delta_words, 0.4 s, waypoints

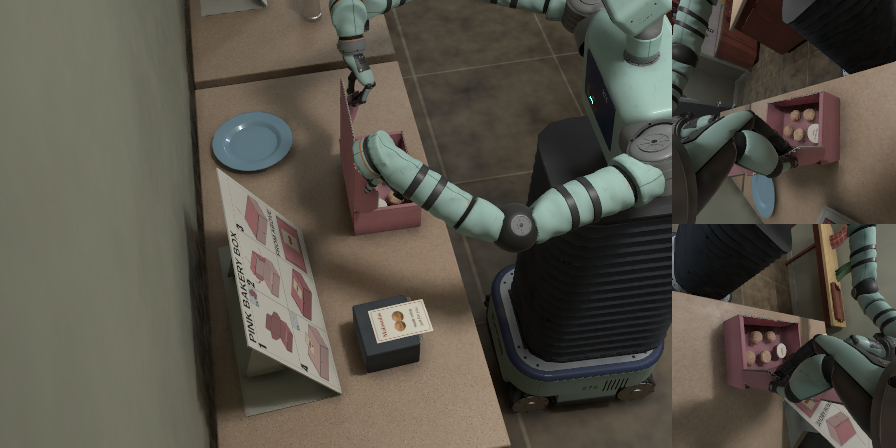R -33 1308 1362, -37 93 -9, 62 17 -77, 0, tips 12 29 104, 17 39 104, 4 43 105. L 0 1308 1103, -37 93 0, -45 -17 -88, 0, tips 11 -31 104, 15 -41 105, 3 -45 105. Base. Camera 1496, -4 79 61, 100 6 0

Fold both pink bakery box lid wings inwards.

R right 10 up 2 near 19 tipnear 5 cw 13 tipright 1t503518492i500489494m500493496 L right 8 up 1 away 22 tipaway 6 ccw 16 tipleft 1t505482492i501512494m501507496 B500500500
